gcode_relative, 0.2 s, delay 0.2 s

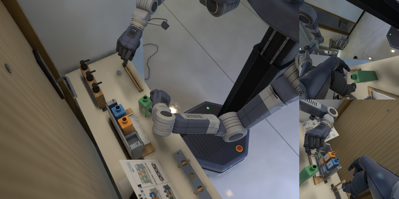R 485 -254 278, 37 11 -92, 73 58 36, 26, tips 15 18 124, 16 75 125, 6 43 74, -10 40 66, -21 39 60. L 466 -68 182, 24 -51 -83, 84 54 -9, 25, tips 15 -19 124, 15 -75 125, 6 -43 74, -10 -41 66, -21 -39 60. Base. Camera 707 345 1058, -23 -44 -87, -87 49 -1

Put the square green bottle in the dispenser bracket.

T1 G91 G1 X-8.7 Y-4.6 Z6.5 A1.9 B-0.1 C-6.4 S26.0
T2 G91 G1 X2.3 Y-19.4 Z-2.0 A-1.1 B-2.1 C-5.7 S24.8
